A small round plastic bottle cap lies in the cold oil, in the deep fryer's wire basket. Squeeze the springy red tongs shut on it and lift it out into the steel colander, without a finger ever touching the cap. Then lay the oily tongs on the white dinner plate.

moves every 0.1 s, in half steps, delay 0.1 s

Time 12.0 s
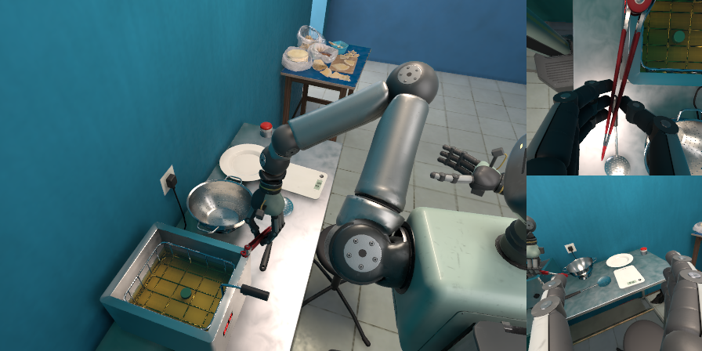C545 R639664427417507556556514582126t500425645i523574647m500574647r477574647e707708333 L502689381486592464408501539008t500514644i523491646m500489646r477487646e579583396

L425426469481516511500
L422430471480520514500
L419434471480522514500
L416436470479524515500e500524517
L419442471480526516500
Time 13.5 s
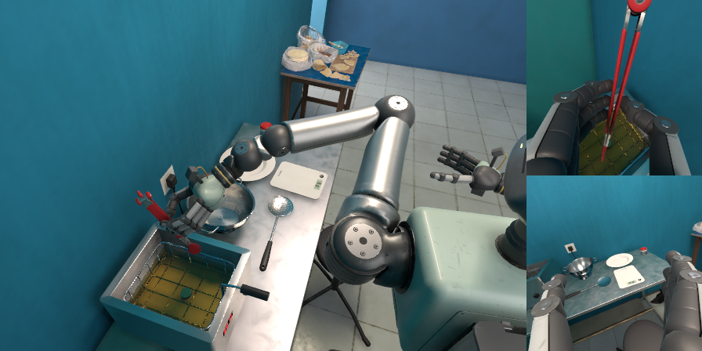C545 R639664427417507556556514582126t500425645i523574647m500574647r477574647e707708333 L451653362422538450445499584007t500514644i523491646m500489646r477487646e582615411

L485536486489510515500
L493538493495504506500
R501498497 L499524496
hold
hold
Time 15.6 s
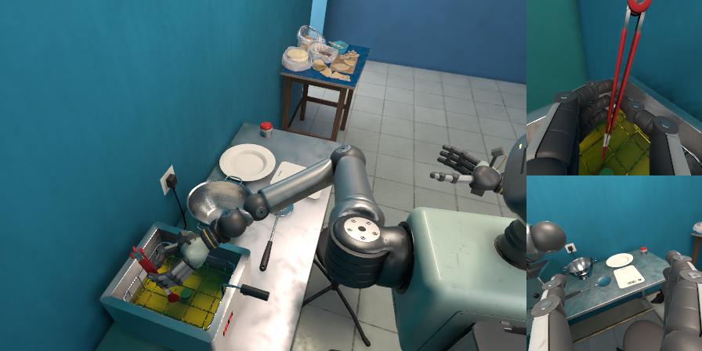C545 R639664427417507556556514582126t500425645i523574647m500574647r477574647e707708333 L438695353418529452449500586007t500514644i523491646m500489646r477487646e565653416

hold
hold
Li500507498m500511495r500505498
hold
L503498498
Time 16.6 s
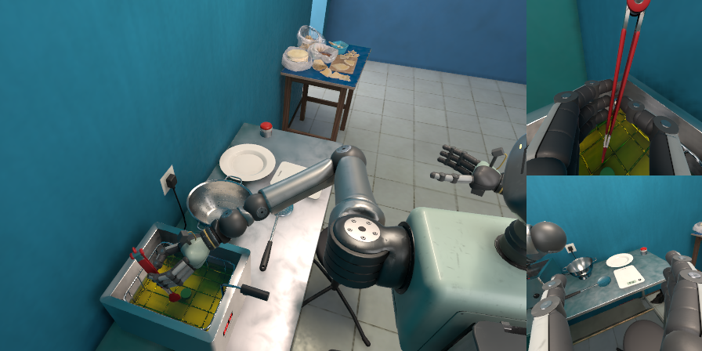C545 R639664427417507556556514582126t500425645i523574647m500574647r477574647e707708333 L438695353418529452449500586008t500514644i523491646m500489646r477487646e565653416

L501506497t500500499i500499500m500499500r500499500
L501508497t500500499
L501508497t500500499i500499500m500499500r500499500
L501508497t500498499i500501499
L501508497m500502499
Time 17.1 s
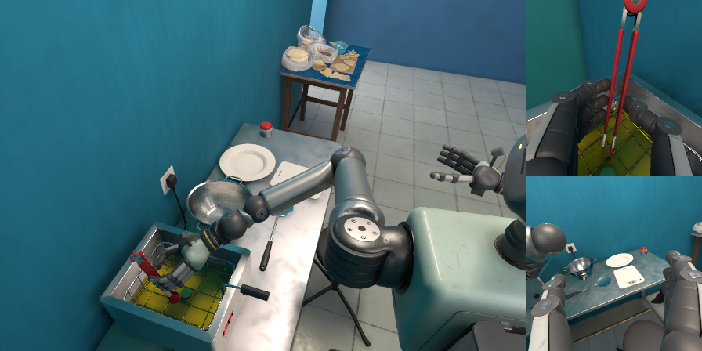C545 R639664427417507556556514582126t500425645i523574647m500574647r477574647e707708333 L438697353418529452449500586017t500520645i523487647m500485647r477483647e565655416

L499508498t500495499r500502499
L499508498t500494499i500503499r500503499
L501508497t500493498m500504499
L502498499t500493497i500504498m500504498r500503498
Lt500493497r500503498
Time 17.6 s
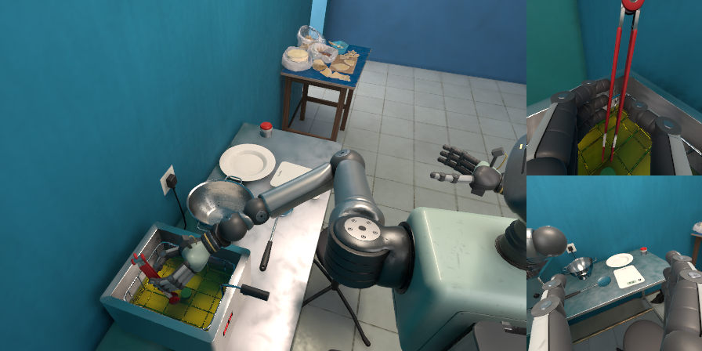C545 R639664427417507556556514582126t500425645i523574647m500574647r477574647e707708333 L438699353418529452449500586016t500519645i523487647m500486647r477484646e565656415

Lt500492497i500505498m500505498
Li500504499r500503499
Li500504499
Lt500493497i500504499
L501496497t500496498i500501499m500501499r500499500
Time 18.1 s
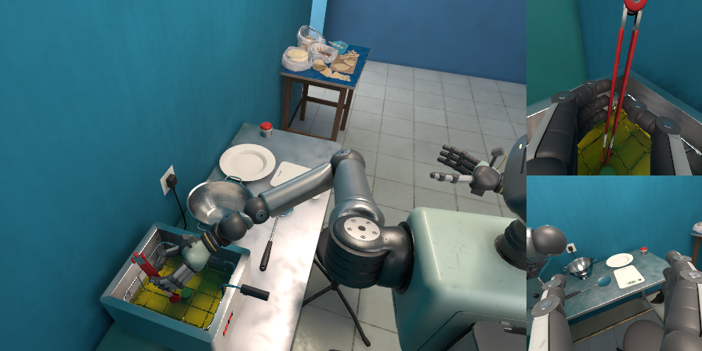C545 R639664427417507556556514582126t500425645i523574647m500574647r477574647e707708333 L438698353418529452449500586012t500517644i523488646m500487646r477485645e565656415

L501492497t500501498i500494499m500495499r500495500
L499490498t500503499i500491500m500494500r500493501
Lt500503499i500491500m500494500r500493501
L501496497i500494500m500497500r500496501
Lt500501500m500498500r500497501
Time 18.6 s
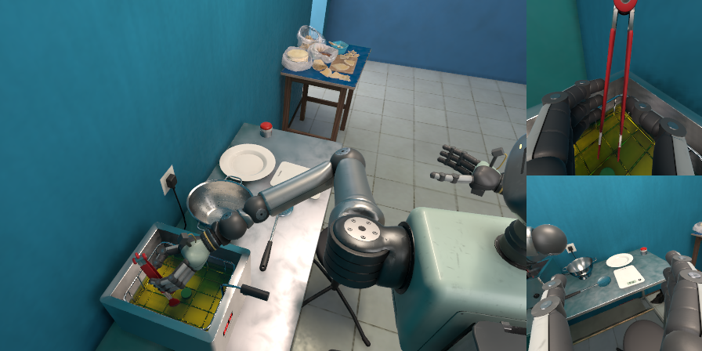C545 R639664427417507556556514582126t500425645i523574647m500574647r477574647e707708333 L438697353418529452449500586029t500524644i523478646m500477646r477475647e565655416

Lt500497500i500502500m500502500r500503500
Lt500494499i500505499m500505499r500506498
Li500505500r500506498
hold
hold
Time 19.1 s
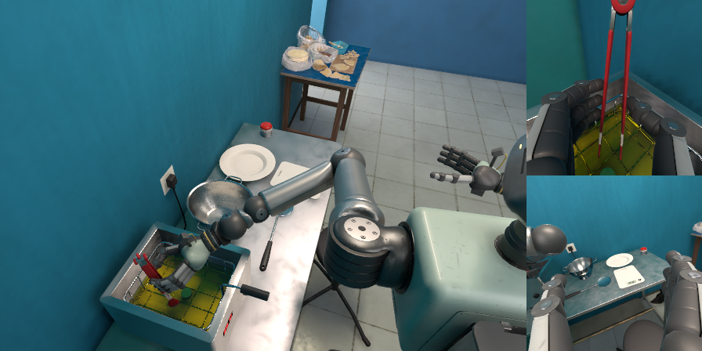C545 R639664427417507556556514582126t500425645i523574647m500574647r477574647e707708333 L438697353418529452449500586027t500523645i523479647m500478646r477477646e565655416

hold
L506496501
L509494503
hold
hold
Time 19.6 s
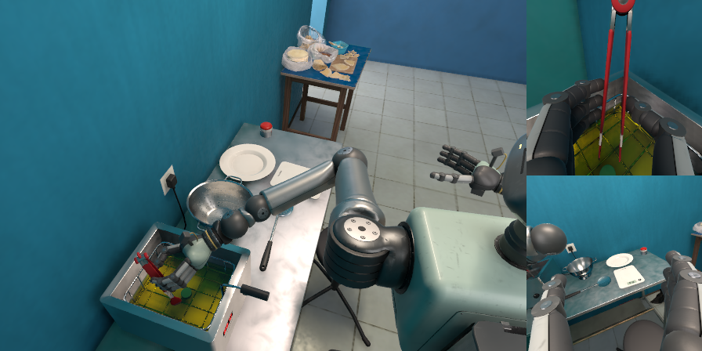C545 R639664427417507556556514582126t500425645i523574647m500574647r477574647e707708333 L439696354418529452449500586027t500523644i523480647m500478646r477477646e566654415

L501498497
hold
L503498501
L513498505
L527496511
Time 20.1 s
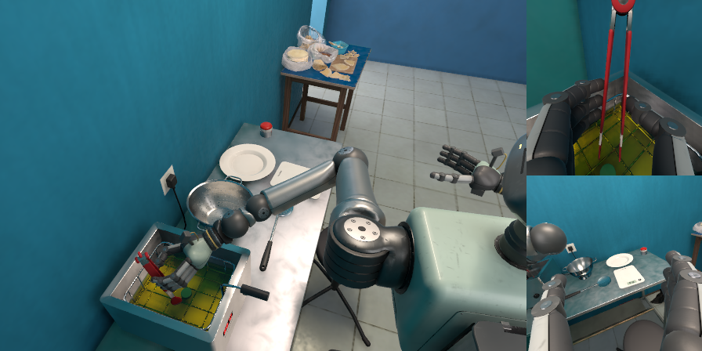C545 R639664427417507556556514582126t500425645i523574647m500574647r477574647e707708333 L440696354418529452449500586027t500523644i523480647m500478646r477477646e568654415

L532498512
L531500513
L517500508
hold
hold
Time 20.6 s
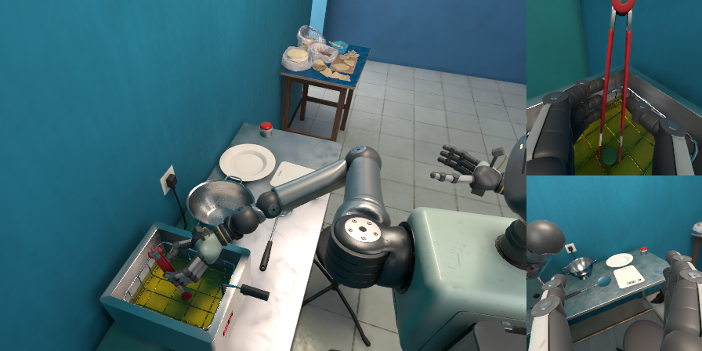C545 R639664427417507556556514582126t500425645i523574647m500574647r477574647e707708333 L446696357418529452449500586027t500523644i523480647m500478646r477477646e574652414

hold
hold
Lt500491497i500505498m500505499r500504499
Lt500486495i500508497m500508498r500507499
Lt500485494m500508498
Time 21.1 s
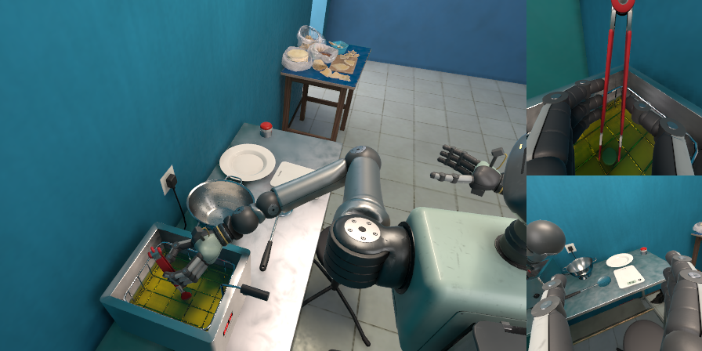C545 R639664427417507556556514582126t500425645i523574647m500574647r477574647e707708333 L446696357418529452449500586022t500520644i523481646m500480646r477478646e574652414

Lt500487495i500508498m500508498r500507499
Lr500507498
hold
hold
hold
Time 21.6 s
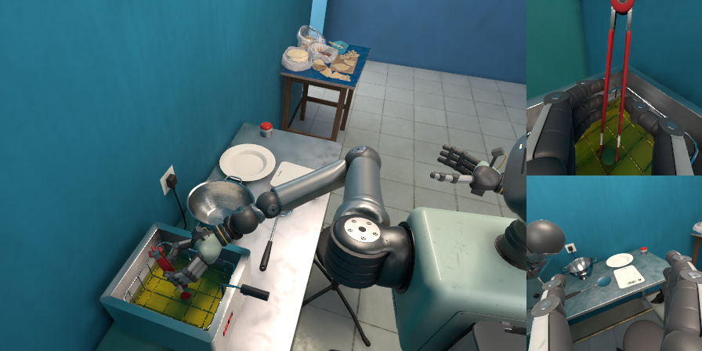C545 R639664427417507556556514582126t500425645i523574647m500574647r477574647e707708333 L446696357418529452449500586021t500519643i523482646m500480646r477479646e574652414

L501490497
L501474497
L502454499
L502432499e505448507
L501416497
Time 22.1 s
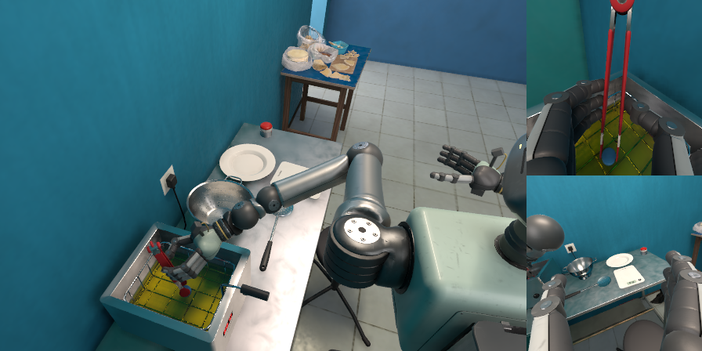C545 R639664427417507556556514582126t500425645i523574647m500574647r477574647e707708333 L446687358418529452450500586021t500519643i523482646m500480646r477479646e575646415

L499406496
L499406496
L501412497e508436497
L501428497e507444495
L501446497
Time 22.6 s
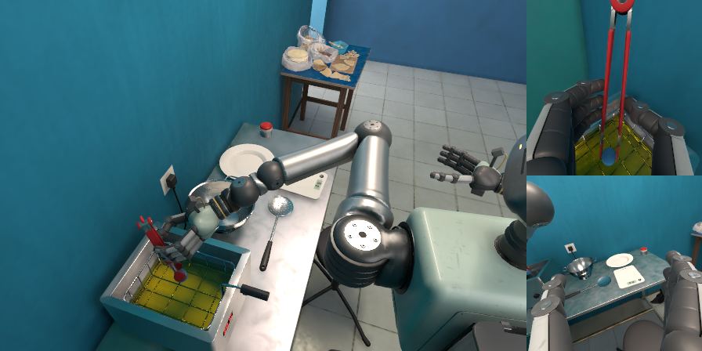C545 R639664427417507556556514582126t500425645i523574647m500574647r477574647e707708333 L446664357418530452450500586021t500519643i523482646m500480646r477479646e576629415

L501468497
L499486498
hold
hold
hold
